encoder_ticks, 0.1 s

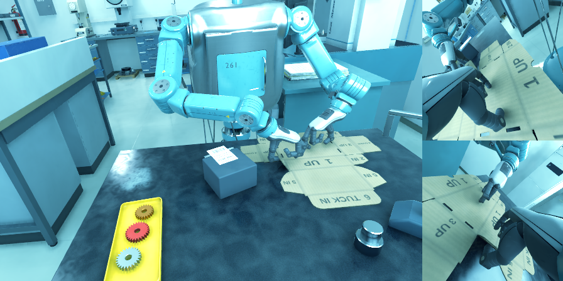R joints 67 16 -74 78 79 -52 -34, 499 50 20, 1 9 -100, 10 99 9, 26, tips 16 18 107, 16 75 108, 6 43 75. L joints 21 32 -15 110 65 -85 -50, 422 193 7, 1 0 -100, -21 98 0, 37, tips 15 -11 113, 15 -83 114, 6 -43 75. Torso joints 245. Base. Camera 1129 -250 477, -87 9 -48, 15 99 -8
2806,2226,1212,2941,2945,1455,1665,26,16,18,107,16,75,108,6,43,75,2289,2411,1877,3295,2782,1077,1475,37,15,-11,113,15,-83,114,6,-43,75,245,0,0,2048

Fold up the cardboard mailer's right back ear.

2834,2181,1200,2902,2952,1450,1682,26,16,19,107,16,75,108,6,43,75,2287,2406,1867,3277,2768,1084,1469,40,15,-12,114,13,-91,116,6,-44,75,244,0,0,2048
